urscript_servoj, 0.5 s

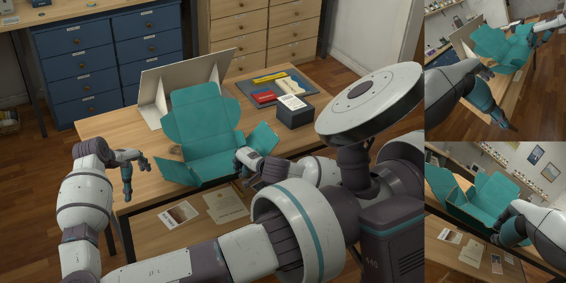R joints 57 29 -58 126 -11 -88 64, 655 -10 898, 41 -1 -91, 91 -3 41, 0, tips 22 49 152, 29 68 154, 5 68 154. L joints 63 66 -31 102 95 -68 -19, 682 367 995, -8 -15 -99, -71 70 -5, 119, tips 21 14 152, 30 -129 153, 6 -130 155. Torso joints 463. Base. Camera -510 655 2101, 71 -34 -62, -45 -89 -2
servoj([0.9966, 0.5106, -1.0147, 2.1964, -0.1940, -1.5405, 1.1119]) # right
rq_move(255) # right
set_thumb([0.022, 0.049, 0.152]) # right
set_index([0.029, 0.068, 0.154]) # right
set_middle([0.005, 0.068, 0.154]) # right
servoj([1.0997, 1.1451, -0.5430, 1.7760, 1.6563, -1.1927, -0.3394]) # left
rq_move(0) # left
set_thumb([0.021, 0.014, 0.152]) # left
set_index([0.030, -0.129, 0.153]) # left
set_middle([0.006, -0.130, 0.155]) # left
set_torso([0.463])
set_base([0.000, 0.000, 0.0000])

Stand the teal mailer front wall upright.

servoj([1.0257, 0.4687, -1.0113, 2.1247, -0.1807, -1.5084, 1.0977]) # right
rq_move(254) # right
set_thumb([0.025, 0.072, 0.143]) # right
set_index([0.029, 0.053, 0.148]) # right
set_middle([0.007, 0.061, 0.151]) # right
servoj([1.2151, 0.9551, -0.5721, 1.4721, 1.7038, -1.2200, -0.1995]) # left
set_middle([0.006, -0.131, 0.155]) # left
set_base([0.000, 0.000, 0.0001])
